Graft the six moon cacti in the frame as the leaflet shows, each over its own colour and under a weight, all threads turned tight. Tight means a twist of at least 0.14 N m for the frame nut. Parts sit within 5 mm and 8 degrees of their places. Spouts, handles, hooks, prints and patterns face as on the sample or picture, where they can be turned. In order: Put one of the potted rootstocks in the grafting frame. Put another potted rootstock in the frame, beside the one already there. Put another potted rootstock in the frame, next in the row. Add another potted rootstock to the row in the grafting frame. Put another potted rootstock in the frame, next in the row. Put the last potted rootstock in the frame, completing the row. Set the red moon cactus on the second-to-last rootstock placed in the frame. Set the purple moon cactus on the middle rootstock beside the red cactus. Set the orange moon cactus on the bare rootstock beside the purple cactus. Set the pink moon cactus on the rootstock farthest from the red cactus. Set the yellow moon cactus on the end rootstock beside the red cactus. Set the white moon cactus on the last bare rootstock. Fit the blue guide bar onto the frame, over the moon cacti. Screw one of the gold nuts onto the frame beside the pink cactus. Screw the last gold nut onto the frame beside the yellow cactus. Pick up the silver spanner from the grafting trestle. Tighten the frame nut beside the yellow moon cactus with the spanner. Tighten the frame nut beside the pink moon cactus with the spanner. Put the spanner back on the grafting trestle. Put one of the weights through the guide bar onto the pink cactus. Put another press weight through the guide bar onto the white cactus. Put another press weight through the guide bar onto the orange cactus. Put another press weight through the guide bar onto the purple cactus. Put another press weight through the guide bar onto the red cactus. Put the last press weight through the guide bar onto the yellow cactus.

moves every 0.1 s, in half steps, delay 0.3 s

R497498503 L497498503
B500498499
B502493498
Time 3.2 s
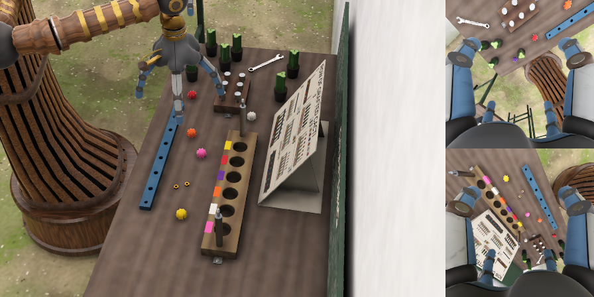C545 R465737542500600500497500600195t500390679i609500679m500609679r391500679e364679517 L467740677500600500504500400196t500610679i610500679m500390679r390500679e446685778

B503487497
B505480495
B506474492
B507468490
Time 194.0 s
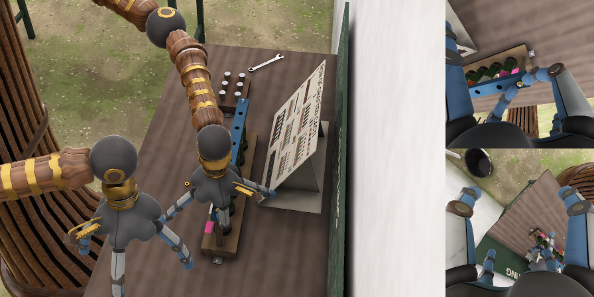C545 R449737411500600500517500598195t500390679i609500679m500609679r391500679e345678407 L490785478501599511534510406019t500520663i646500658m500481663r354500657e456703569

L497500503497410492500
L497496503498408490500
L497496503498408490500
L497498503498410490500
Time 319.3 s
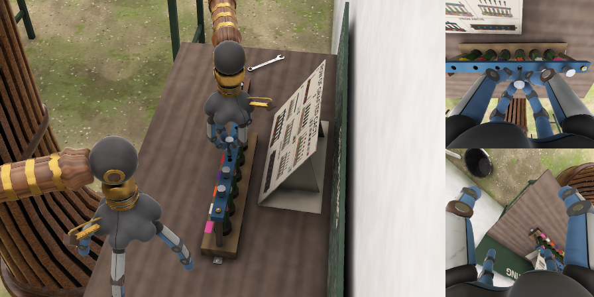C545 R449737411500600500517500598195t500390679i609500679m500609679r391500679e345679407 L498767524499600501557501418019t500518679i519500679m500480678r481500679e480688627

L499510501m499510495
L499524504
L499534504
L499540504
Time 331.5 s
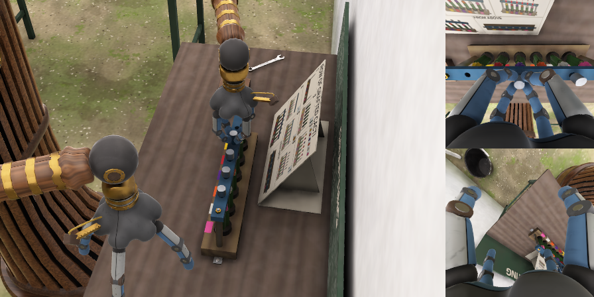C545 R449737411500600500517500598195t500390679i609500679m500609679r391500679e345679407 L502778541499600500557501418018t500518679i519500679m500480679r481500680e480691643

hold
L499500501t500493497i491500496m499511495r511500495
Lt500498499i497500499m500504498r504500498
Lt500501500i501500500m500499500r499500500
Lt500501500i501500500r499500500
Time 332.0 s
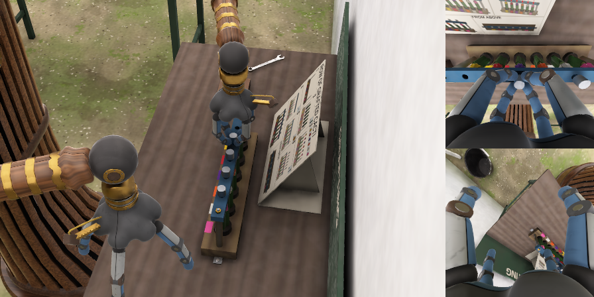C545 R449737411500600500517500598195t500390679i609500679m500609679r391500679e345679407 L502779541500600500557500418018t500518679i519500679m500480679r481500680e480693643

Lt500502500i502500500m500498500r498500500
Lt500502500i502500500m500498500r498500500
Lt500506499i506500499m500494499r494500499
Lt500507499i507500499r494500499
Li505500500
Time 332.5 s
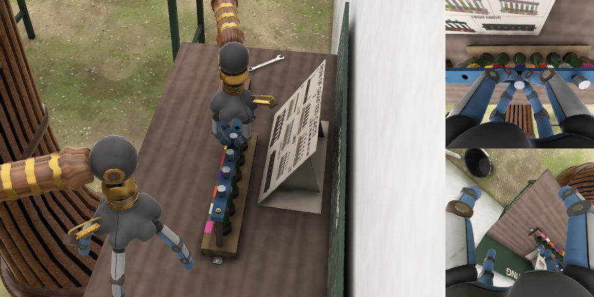C545 R449737411500600500517500598195t500390679i609500679m500609679r391500679e345679407 L502780541500600500557500418023t500520680i521500679m500478680r479500680e480693642

hold
hold
hold
hold
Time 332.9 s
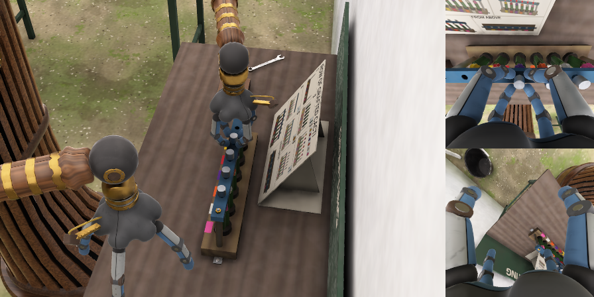C545 R449737411500600500517500598195t500390679i609500679m500609679r391500679e345679407 L502780541500600500557500418034t500527679i527500678m500473679r474500679e480693642

Lm500501500
L499488504t500501500i501500500m500499500r499500500
L499472507
L499460518m500499500
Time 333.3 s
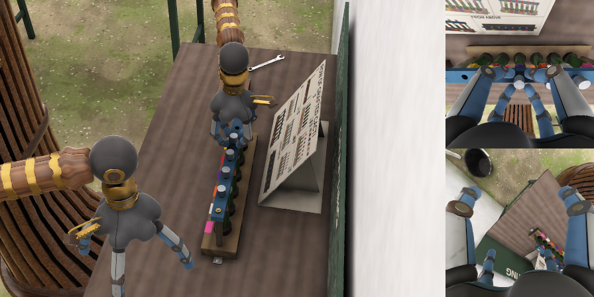C545 R449737411500600500517500598195t500390679i609500679m500609679r391500679e345679407 L502780541500600500557500418036t500528679i528500679m500472679r473500679e480693642

L500454538
L502464565e496488554
L504486592e491500577
L506502605
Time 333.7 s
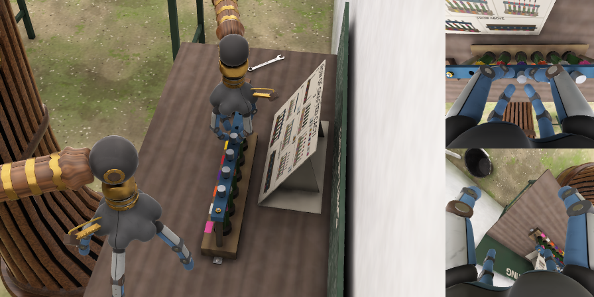C545 R449737411500600500517500598195t500390679i609500679m500609679r391500679e345679407 L502773544500600500557500418037t500528679i528500679m500472679r472500679e480690644

L504508606
L504508603
L504508603
L506510605
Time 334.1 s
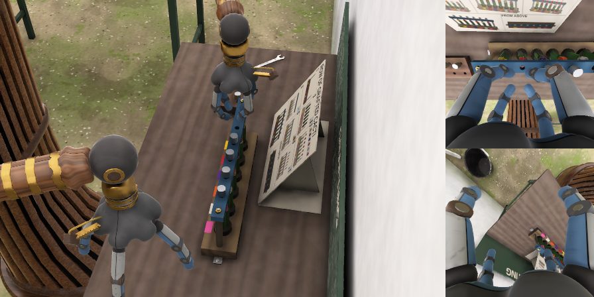C545 R449736411500600500517500598195t500390679i609500679m500609679r391500679e345679407 L503771563500600500557500418037t500528679i528500679m500472679r472500679e477688662

L504512606
L504520603
L504532598
Re508500500 L504546592e466530559
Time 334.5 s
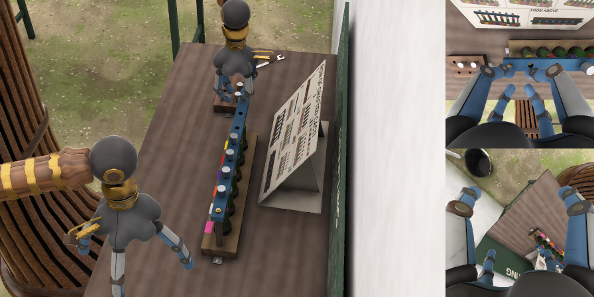C545 R449737411500600500517500598195t500390679i609500679m500609679r391500679e345679407 L504774589500600500557500418037t500528679i528500679m500472679r472500679e469688686

L504558586
L502564582
L503564581
L503564581
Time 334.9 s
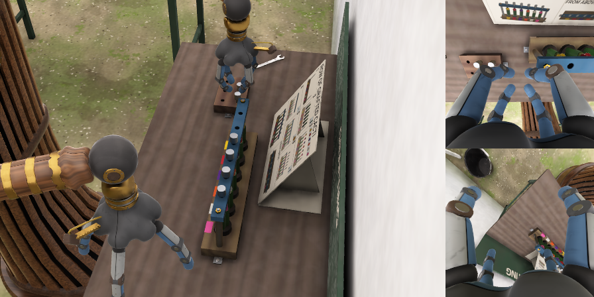C545 R449737411500600500517500598195t500390679i609500679m500609679r391500679e345679407 L505782607500600500557500418037t500528679i528500679m500472679r472500679e462691698

L503564578
L502556565
L500542544
L501524525
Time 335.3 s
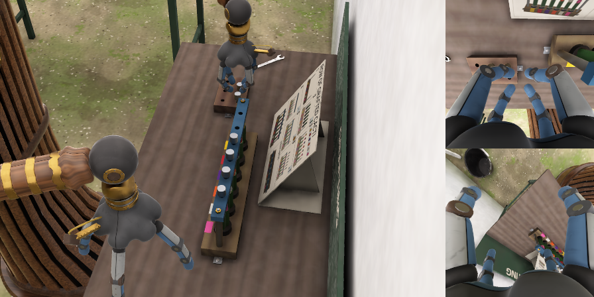C545 R449737411500600500517500598195t500390679i609500679m500609679r391500679e345679407 L506796624499600500557500418037t500528679i528500679m500472679r472500679e454698709

L499510510
hold
hold
L497498500
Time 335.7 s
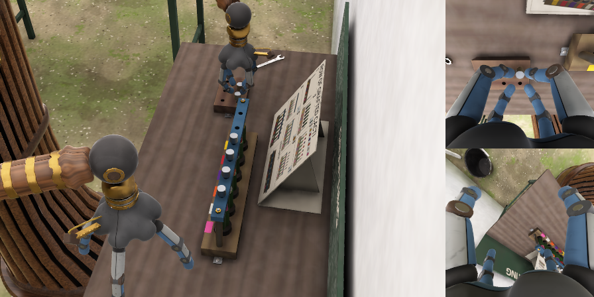C545 R449737411500600500517500598195t500390679i609500679m500609679r391500679e345679407 L507805632500600500557500418037t500528679i529500679m500472679r472500679e449702713

L497510500
L497530500
L497542500
L499544501
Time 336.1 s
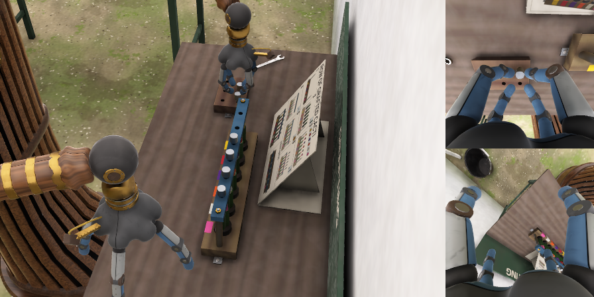C545 R449737411500600500517500598195t500390679i609500679m500609679r391500679e345679407 L507805632500600500557500418037t500528679i529500679m500472679r472500679e449702713

L499532504
L497514503
hold
hold
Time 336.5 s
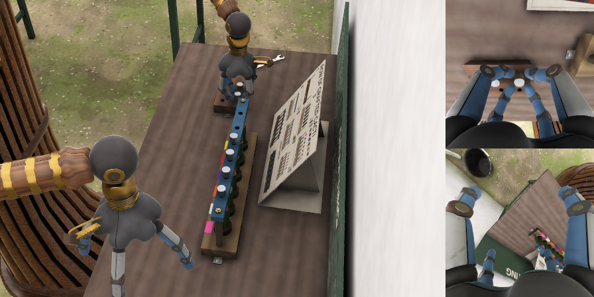C545 R449737411500600500517500598195t500390679i609500679m500609679r391500679e345679407 L507814632499600500557501418037t500528679i529500679m500472679r472500679e450707712

Lt500495500i495500500m500505500r505500500
hold
Lt500495500i495500500m500505500r505500500
Lt500495500i494500500m500505500r506500500
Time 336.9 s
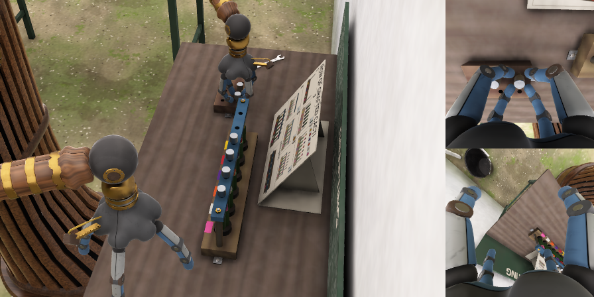C545 R449737411500600500517500598195t500390679i609500679m500609679r391500679e345679407 L506815632500600500557500418037t500528679i528500679m500472679r472500679e450708712

Lt500495500i495500500m500505500r506500500
Lt500495500i494500500m500505500r506500500
Lt500498500i494500500m500506500r506500500
Lt500498498i495500497m500504497r505500497
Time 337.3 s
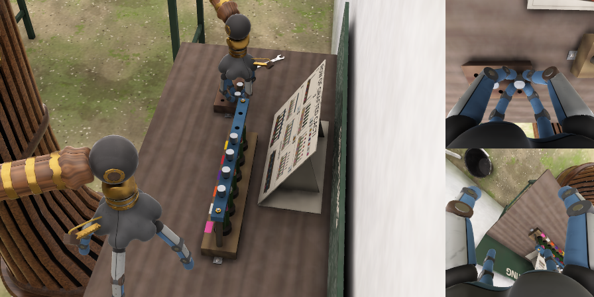C545 R449737411500600500517500598195t500390679i609500679m500609679r391500679e345679407 L507815632500600500557500418024t500521679i522500679m500478679r478500679e450708712

Lt500495496i491500494m500508494r509500494
Lt500491495i487500492m500512493r513500492
Lt500492496i488500493m500511494
hold
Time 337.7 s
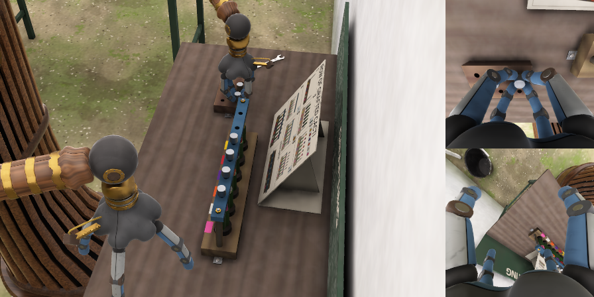C545 R449737411500600500517500598195t500390679i609500679m500609679r391500679e345679407 L506815632500600500557500418020t500520679i520500680m500480679r481500680e450708712

hold
L499480501
L499458501
L498432493e504470501
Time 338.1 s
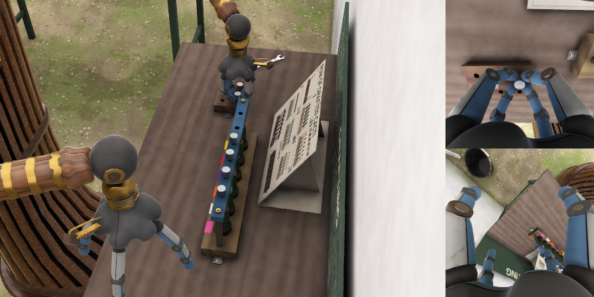C545 R449737411500600500517500598195t500390679i609500679m500609679r391500679e345679407 L507815632500600500557500418019t500519678i519500679m500481678r481500679e450708712

L497412480e511462494
L496410458
L496418438
L497424428
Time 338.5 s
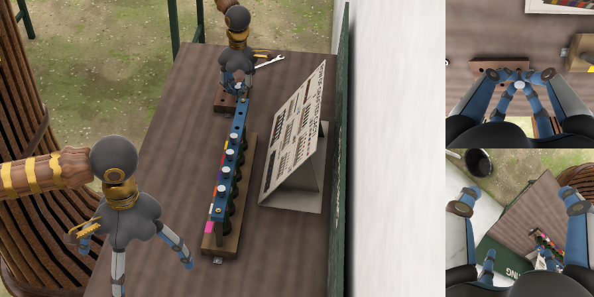C545 R449736411500600500517500598195t500390679i609500679m500609679r391500679e345679407 L507801630500600500557500418019t500519678i519500679m500481678r481500679e450701713

L498426426
L495426427
L495428427
L497430425
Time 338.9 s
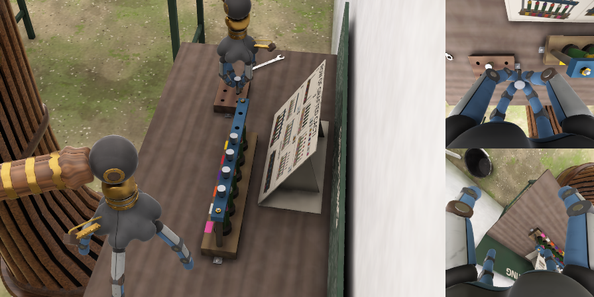C545 R449737411500600500517500598195t500390679i609500679m500609679r391500679e345679407 L506786617500600500557500418019t500519678i519500679m500481678r481500679e455694707

L497434422
L495452412
L495470404
L496484400e540508411
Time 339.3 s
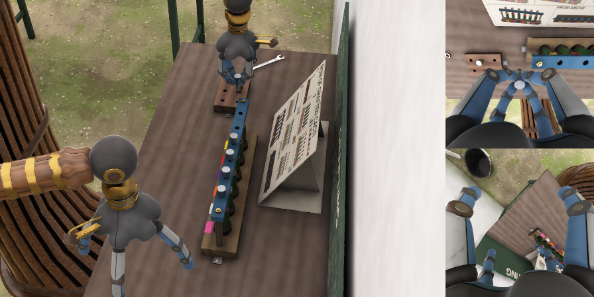C545 R449737411500600500517500598195t500390679i609500679m500609679r391500679e345679407 L506770600500600500557500418019t500519678i519500679m500481678r481500679e463686696

L495494398
L495504401
L496506408
L494508431
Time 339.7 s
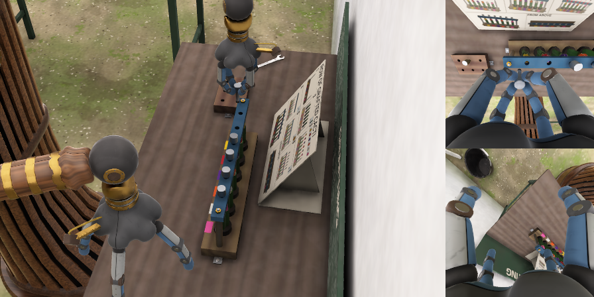C545 R449737411500600500517500598195t500390679i609500679m500609679r391500679e345678407 L505765578499600500557501418019t500519678i519500679m500481678r481500679e472683679

L495510456
L498506482
hold
hold
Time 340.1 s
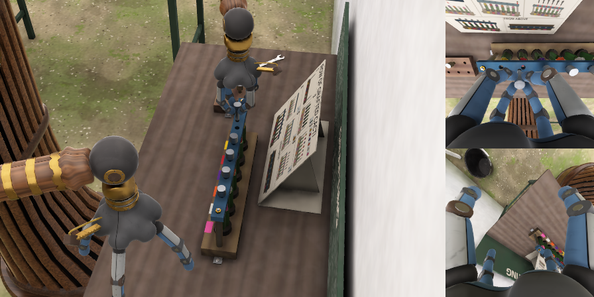C545 R449737411500600500517500598195t500390679i609500679m500609679r391500679e345678407 L504767559499600501557501418019t500519678i519500679m500481678r481500679e478685659

L497498503
L497500503
L497510503
L497524503
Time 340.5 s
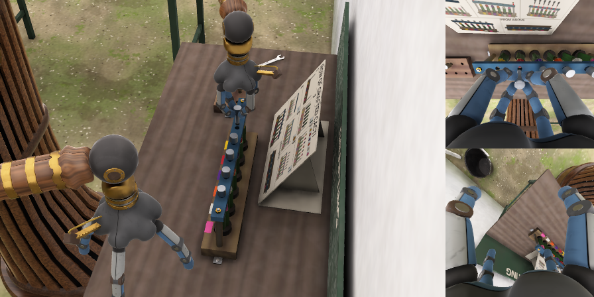C545 R449736411500600500517500598195t500390679i609500679m500609679r391500679e345678407 L505767558500600500557500418019t500519678i519500679m500481678r481500679e478685659

L497534503
L497538503
L497538503
L497534503
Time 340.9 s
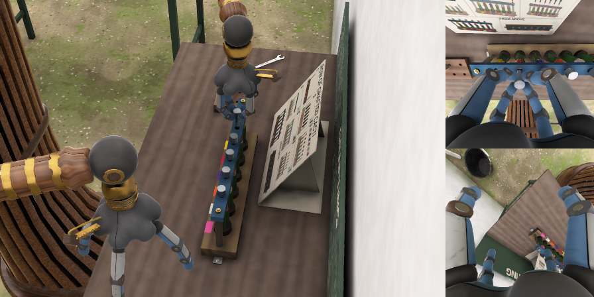C545 R449737411500600500517500598195t500390679i609500679m500609679r391500679e345678407 L504771558500600500557500418019t500519678i519500679m500481678r481500679e478687659

L499520501
hold
hold
hold
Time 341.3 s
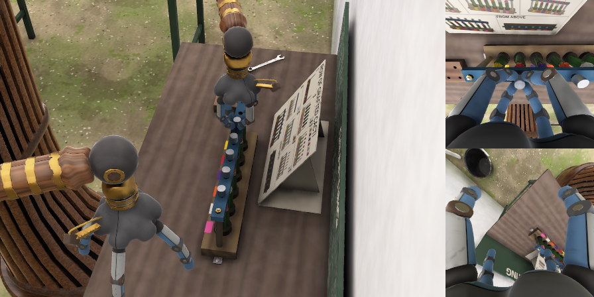C545 R449737411500600500517500598195t500390679i609500679m500609679r391500679e345678407 L504780558499600500557500418019t500519678i519500679m500481678r481500679e478692658

L499498501
hold
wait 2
Lt500494497i490500495m500508496r511500494
Lt500498499i496500498m500504499r505500498
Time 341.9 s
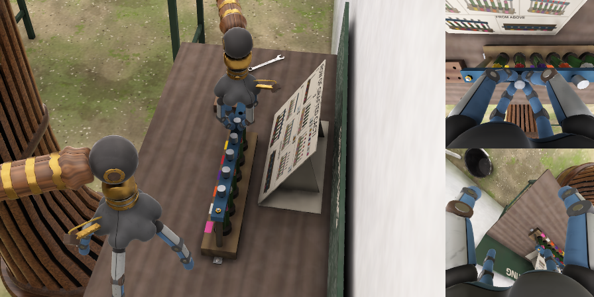C545 R449737411500600500517500598195t500390679i609500679m500609679r391500679e345678407 L505779558500600500557500418019t500519678i519500679m500481678r481500679e478692658

Lt500501500i501500500m500499500r499500500
L499500504t500501500i501500500
Lt500502500i501500500m500498500r498500500
Lt500502500i502500500m500498500r498500500
Lt500505500i505500500m500495500r495500500
Lt500505500i506500500m500495500r494500500
hold
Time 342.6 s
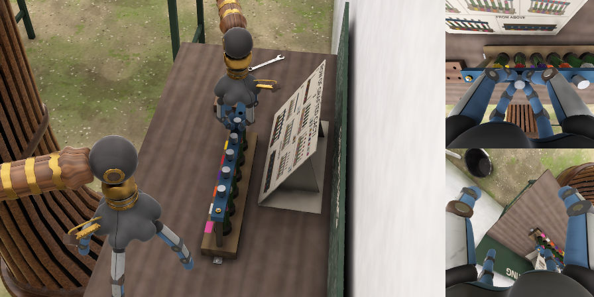C545 R449737411500600500517500598195t500390679i609500679m500609679r391500679e345678407 L505780558500600500557500418023t500521678i521500679m500479679r479500679e478692658

Lt500502500r497500500
Lm500499500
hold
hold
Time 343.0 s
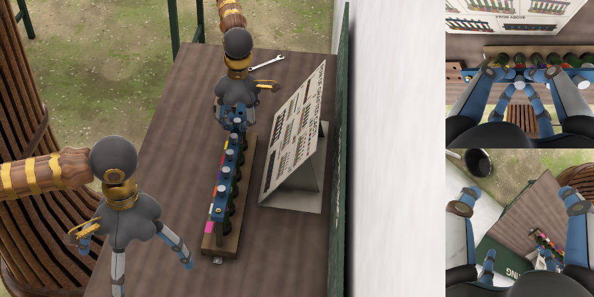C545 R449737411500600500517500598195t500390679i609500679m500609679r391500679e345678407 L505780558500600500557500418033t500526678i527500679m500474679r474500679e478692658

hold
L497480506t500501501i501500500m500498501r499500500
L499462513
L499454533t500501500m500499500
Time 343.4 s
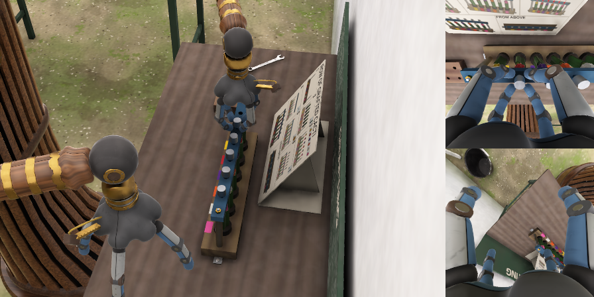C545 R449737411500600500517500598195t500390679i609500679m500609679r391500679e345678407 L505780558500600500557500418034t500527678i527500679m500473679r473500679e478692658

L500460555
L504480583
L504502603
L504514612
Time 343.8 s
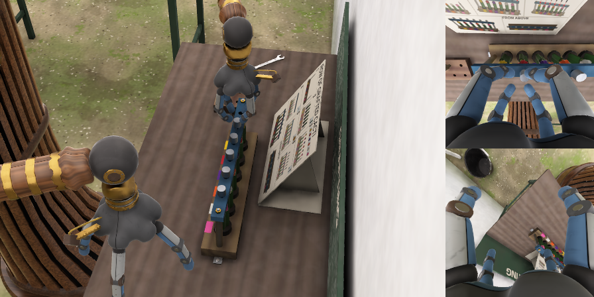C545 R449737411500600500517500598195t500390679i609500679m500609679r391500679e345678407 L505772562500600500557500418036t500528679i528500679m500472679r472500679e478688661

L504516612
L504522606
L504530603
L503542602
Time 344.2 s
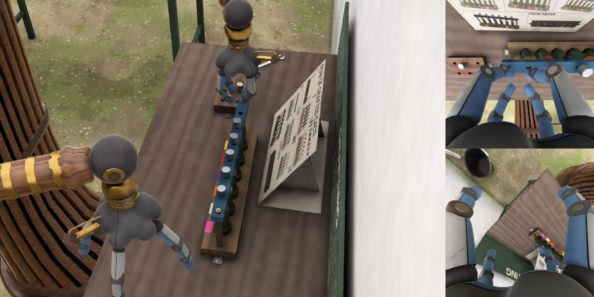C545 R449736411500600500517500598195t500390679i609500679m500609679r391500679e345678407 L506773585500600500557500418036t500528679i528500679m500472679r472500679e472686680

L504548600e461530562
L504552598
L502552596
L504552598
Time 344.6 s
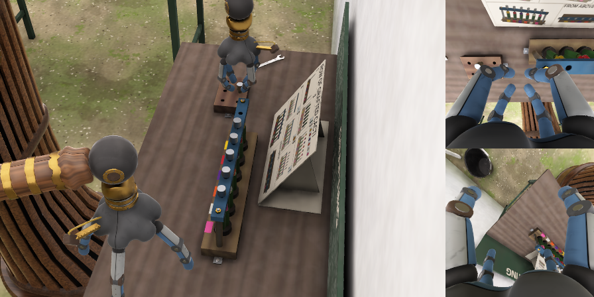C545 R449737411500600500517500598195t500390679i609500679m500609679r391500679e345678407 L507781607500600500557500418036t500528679i528500679m500472679r472500679e463689697

L502552596
L502554593
L504552589
L505544568
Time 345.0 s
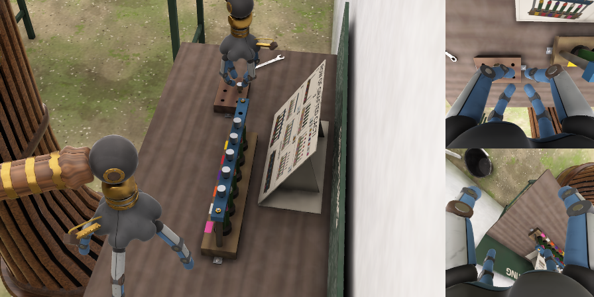C545 R449737411500600500517500598195t500390679i609500679m500609679r391500679e345678407 L508793628500600500557500418036t500528679i528500679m500472679r472500679e453694710

L501534542
L499516518
L497504506
hold
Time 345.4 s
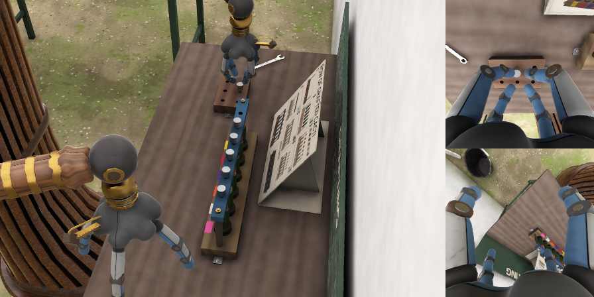C545 R449736411500600500517500598195t500390679i609500679m500609679r391500679e345679407 L509804645499600500557500418036t500528679i528500679m500472679r472500679e444700719

hold
L499518501
L499538501
L499546501
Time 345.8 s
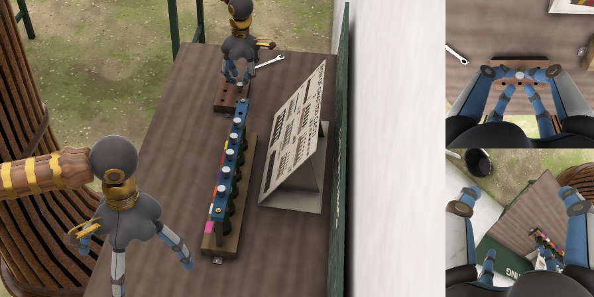C545 R449737411500600500517500598195t500390679i609500679m500609679r391500679e345679407 L509805646500600500557500418036t500528679i528500679m500472679r472500679e443700720

L499540501
L497522500
hold
L499498501
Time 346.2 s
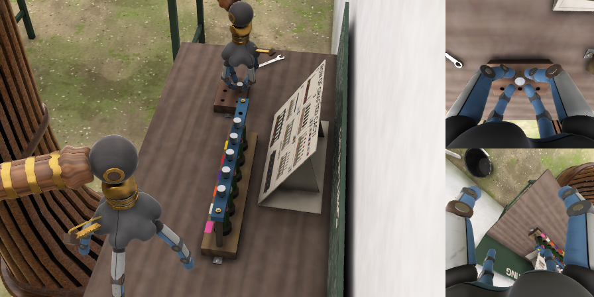C545 R449737411500600500517500598195t500390679i609500679m500609679r391500679e345679407 L509813646499600500557500418036t500528679i528500679m500472679r472500679e444704718

Lt500498500i497500500m500502500r503500500
Lt500495500i495500500m500505500r506500500
Li495500500
Lt500495500i494500500m500505500r506500500
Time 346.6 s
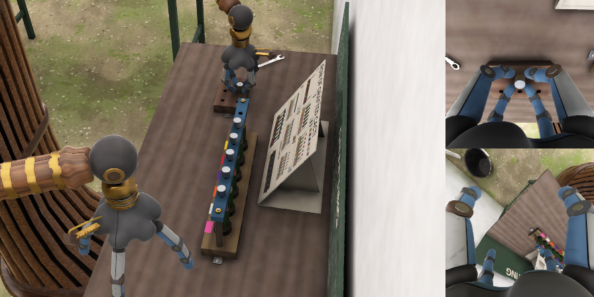C545 R449737411500600500517500598195t500390679i609500679m500609679r391500679e345678407 L509814646500600500557500418036t500528679i528500679m500472679r472500679e444706718

Lt500495500i494500500m500505500r506500500
Lt500495500i494500499m500505500r506500499
Lt500495500i494500499m500505500r507500499
Lt500499499i497500498m500502499r504500498
